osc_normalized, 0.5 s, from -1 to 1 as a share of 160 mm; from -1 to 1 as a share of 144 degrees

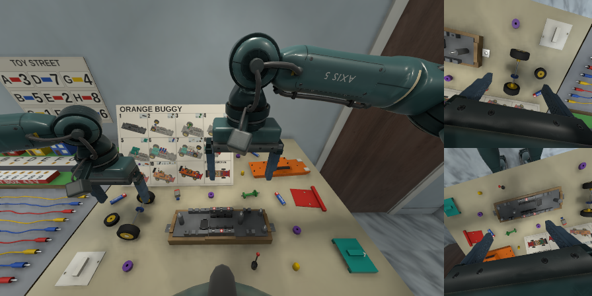R 348 -39 214, 0 0 -100, 0 100 0, 110. L 362 259 113, 0 0 -100, -1 100 0, 103. Base. Head 0 35. Camera 117 1 442, 82 0 -57, 0 -100 0

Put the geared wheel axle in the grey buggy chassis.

[-0.184, -0.633, -0.205, 0.000, 0.000, 0.000, -1.00, 0.006, -0.035, -0.238, 0.000, 0.001, 0.000, 0.26, 0.000, 0.000, 0.000, 0.000, 0.000]
